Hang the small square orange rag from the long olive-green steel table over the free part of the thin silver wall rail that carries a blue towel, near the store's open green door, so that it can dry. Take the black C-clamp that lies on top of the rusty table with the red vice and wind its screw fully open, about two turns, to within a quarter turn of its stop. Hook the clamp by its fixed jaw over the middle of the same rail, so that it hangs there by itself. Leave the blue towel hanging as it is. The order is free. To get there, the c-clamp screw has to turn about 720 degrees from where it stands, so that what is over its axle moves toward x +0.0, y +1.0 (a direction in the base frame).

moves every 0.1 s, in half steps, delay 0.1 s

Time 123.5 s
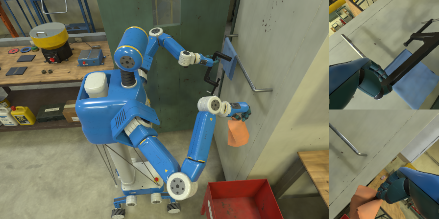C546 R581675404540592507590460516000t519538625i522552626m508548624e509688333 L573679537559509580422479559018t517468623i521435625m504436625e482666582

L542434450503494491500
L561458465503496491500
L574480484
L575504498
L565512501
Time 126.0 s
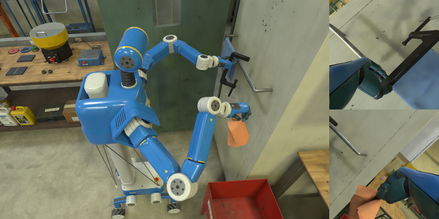C546 R581675403540592507590460516000t519538625i522552626m508548624e509688333 L596680531557505582420481557018t517468623i521435625m503436625e502674571

L498512498
L496514501
L498494500500500500500
hold
L498490500
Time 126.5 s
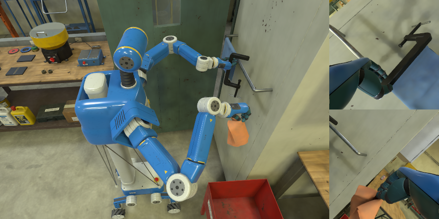C546 R581676403540592507590460516000t519538625i522552626m508548624e509688333 L597681531557505582420482557017t519468623i521435626m503438624e502675571

hold
hold
hold
Lt497472488m502514493
hold
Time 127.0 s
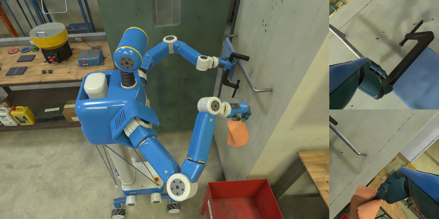C546 R581675403540592507590460516000t519538625i522552626m508548624e509688333 L596681531557505582420482557017t518468623i521435626m503437625e502674571

hold
hold
hold
hold
hold
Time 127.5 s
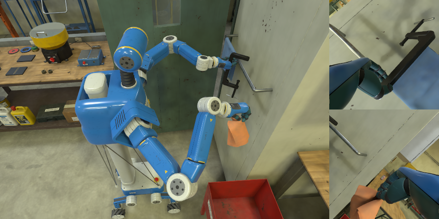C546 R581675403540591507590460516000t519538625i522552626m508548624e509688333 L596681531557505582420482557017t518468623i521435626m504437625e502674571

hold
hold
Lt496472488
hold
hold
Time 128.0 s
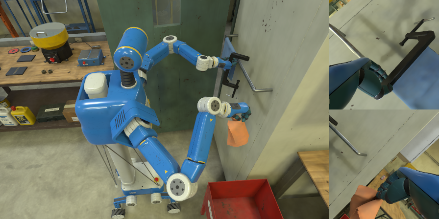C546 R581675403540591507590460516000t519538625i522552626m508548624e509688333 L596681531557505582420482557017t518468623i521435626m504437625e502674571

hold
hold
hold
hold
hold
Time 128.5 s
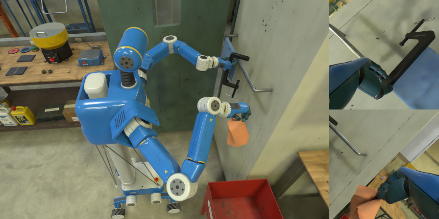C546 R581675403540591507590460516000t519538625i522552626m508548624e509688333 L596681531557505582420482557017t518468623i521435626m504437625e502674571

hold
hold
Lt495472487
L498494498500500500500
hold
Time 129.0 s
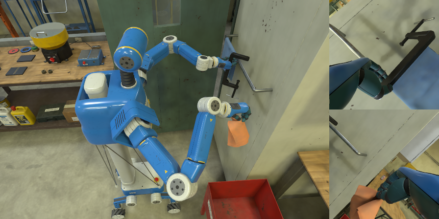C546 R581675403540591507590460516000t519538625i522552626m508548624e509688333 L596681531557505582420482557018t518468623i521435626m504437625e502674571

hold
hold
hold
L498498500t497485495i500509497m501507497
L498500500502500500500t500499500i500501500m500501500
Lt500502500i500498500m500498500
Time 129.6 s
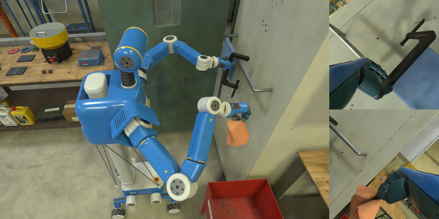C546 R581675403540591507590460516000t519538625i522552626m508548624e509688333 L596681531557505582420482557018t518469623i522435625m504437625e502675571

Lt499504500i500496500m500496500
Lt498506500i500494500m500492500
Lt498506501m500491500
Lt498504501m500490501
Li500500499m500490501
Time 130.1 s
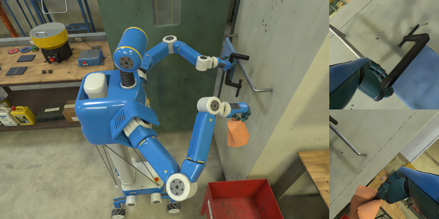C546 R580675403540591507590460516000t519538625i522552626m508548624e509688333 L596681531557505582420482557031t517476624i522428626m504434624e502675572

Lm500490501
L503502495i500501500m500490501
L503504495500500502500m500490502
Lt499500500m500489502
L502506498m500489502
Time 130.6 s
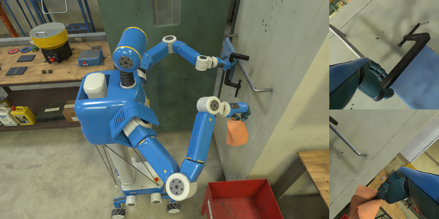C546 R580675403540591507590459516000t519538625i522552626m508548624e509688333 L596681531557505582420482557033t516477624i522428626m504431624e502675572

L502508498i499501500m500489502
L499510496m500489502
L497508496m500490502
L492506489m500491502
L485504480i500502499
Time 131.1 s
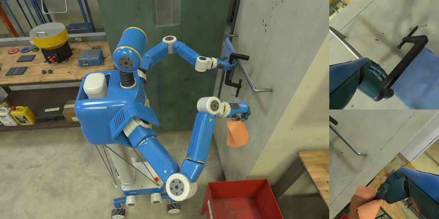C546 R580675403540591507590460516000t519538625i522552626m508548624e509688333 L595683531557505582420481557036t515477624i521428626m505425626e502675572

L477504471m499497501
L473504470i501500500m499506499
L460504466m500508499
L441506463m500507499
L420510461498500500500
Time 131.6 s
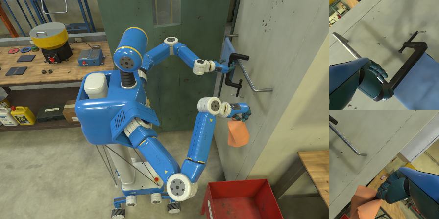C546 R581675403540591507590460516000t519538625i522552626m508548624e509688333 L589684524557505582420481557035t515477624i521429625m504426626e504677570

L403514466494500501500
Re502502502 L405510488483504505500e469496523
L425504523467510512500
L450496555454514516500
L465494571448516517500
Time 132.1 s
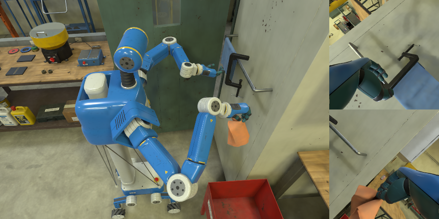C546 R581676403540592507590460516000t519538625i522552626m508548624e509688333 L571687521560519578423485563034t515477624i521429625m504428626e492675578

L472494574448516517500
L474494573448516517500
L477492569448516517500
L479492566450516516500
L481490558456514514500
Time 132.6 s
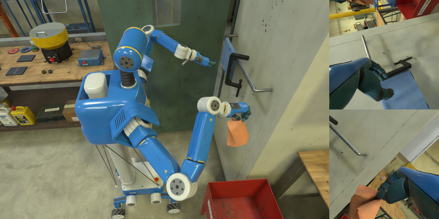C546 R580675403540591507590460516000t519538625i522552626m508548624e509688333 L565688537563555554433504574034t515477624i521429625m504428626e455655585

L486492549463512510500
L491494534475508506500
L497496519
hold
L498498500498500500500
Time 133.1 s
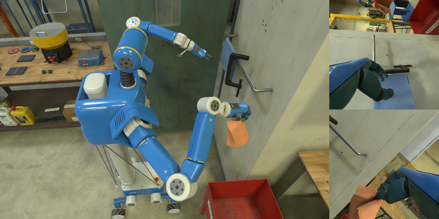C546 R580675403540591507590460516000t519538625i522552626m508548624e510688333 L563688545563569536438517577034t515477624i521429625m504428626e444646581

hold
hold
hold
hold
hold
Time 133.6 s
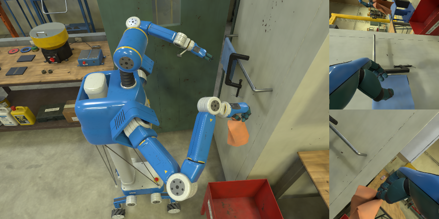C546 R580675403540591507590460516000t519538625i522552626m508548624e510688333 L563688545562570535438517576034t515477624i521429625m504428626e444646581

hold
hold
hold
hold
hold
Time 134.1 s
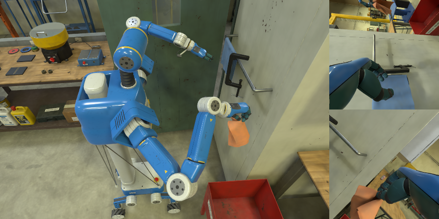C546 R581675403540591507590460516000t519538625i522552626m508548624e510688333 L563688545562570535438517576034t515477624i521429625m504428626e444646581

hold
hold
hold
hold
hold
